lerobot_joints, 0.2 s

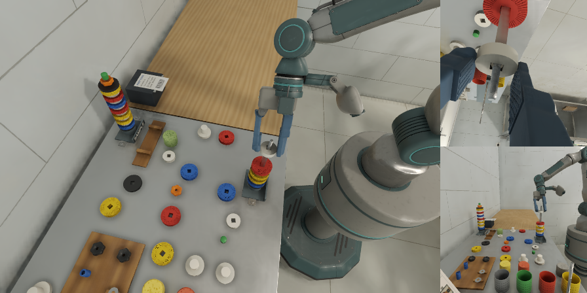R joints -15 6 118 39 66 -107, 378 239 231, -22 54 -82, -97 -24 10, 40. Torso joints 89. Camera 384 591 714, 21 -51 -83, -90 -44 4
{"j1.pos": -14.8, "j2.pos": 6.1, "j3.pos": 118.5, "j4.pos": 38.8, "j5.pos": 66.3, "j6.pos": -107.0, "grip.pos": 44, "t1.pos": 89.3}

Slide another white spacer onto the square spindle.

{"j1.pos": -14.7, "j2.pos": 7.7, "j3.pos": 120.2, "j4.pos": 39.7, "j5.pos": 63.7, "j6.pos": -109.3, "grip.pos": 29, "t1.pos": 89.3}
